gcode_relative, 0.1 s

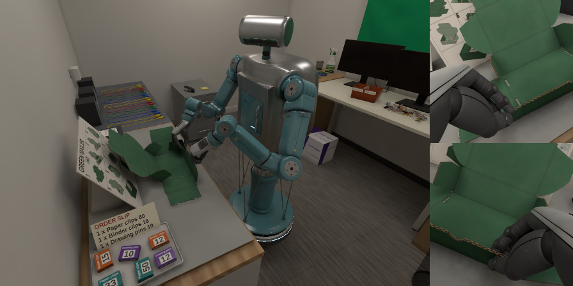R 491 -52 860, -4 40 -92, 99 -10 -8, 0, tips 15 39 124, 23 50 125, 5 54 124. L 473 146 915, -10 -37 -92, -99 2 10, 0, tips 14 -43 122, 22 -52 125, 4 -50 125. Base. Camera 719 896 1493, -33 -78 -54, -92 40 -1

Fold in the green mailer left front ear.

T1 G91 G1 X0.0 Y0.0 Z0.0 A0.0 B0.0 C0.0 S0.1
T2 G91 G1 X-11.3 Y3.3 Z-11.0 A-0.5 B1.2 C-0.8 S0.0
